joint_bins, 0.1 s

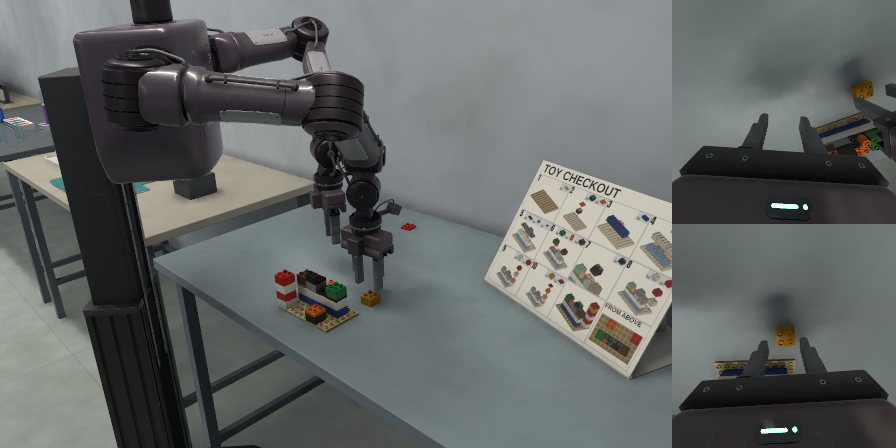R joints 84 4 -120 83 -59 -3 -55, 424 15 55, 0 0 -100, 71 -71 0, 44. L joints 96 39 -126 120 -59 -12 1, 350 159 109, 0 0 -100, 24 -97 0, 44. Torso joints 867. Base. Camera 376 -1151 658, -1 93 -37, 100 -1 -7

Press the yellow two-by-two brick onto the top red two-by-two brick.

129 128 129 129 127 129 129 103 123 140 137 116 122 133 93 103 126 128 128 128
